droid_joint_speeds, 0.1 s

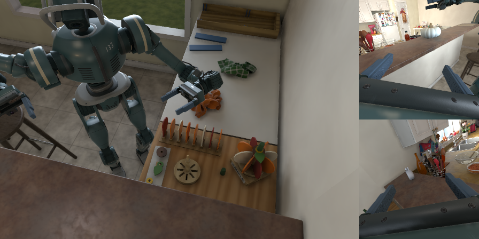R joints 50 127 -24 143 50 -25 -91, 399 -333 1366, 99 7 -9, 6 -99 -15, 110. L joints 35 33 -3 100 -63 83 -67, 460 157 1209, 4 -100 -7, -95 -2 -33, 110. Torso joints 470. Base. Camera 1001 -129 1967, -50 30 -81, 52 85 0

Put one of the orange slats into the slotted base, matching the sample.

[0.00, 0.00, 0.00, 0.00, 0.00, 0.00, 0.00, 0.00, -0.23, 0.17, 0.14, 0.14, 0.02, 0.03, -0.01, 0.36, 0.000, 0.000, 0.000, 0.00]
